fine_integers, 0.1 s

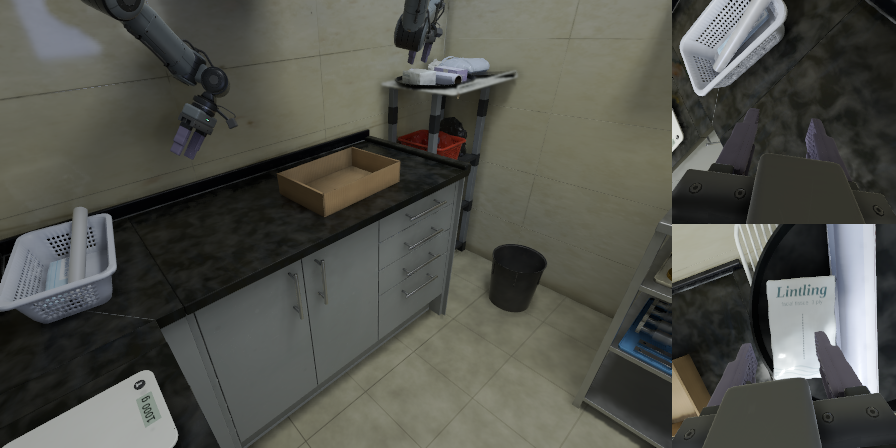R 575 -381 1157, 25 14 -96, 45 -90 -1, 64. L -31 450 1036, -33 54 -78, 84 -21 -51, 52. Base. Camera -1006 99 1338, 86 -5 -51, -9 -99 -6
57543,-38073,115667,-29527,-6910,-4314,6369,-3109,44994,103576,-20335,-13854,-368,5239,0,0,0

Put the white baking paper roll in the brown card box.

60365,-42673,116107,-29739,-6706,-4052,6369,-3129,44994,103571,-20325,-13848,-362,5239,-1,1,0
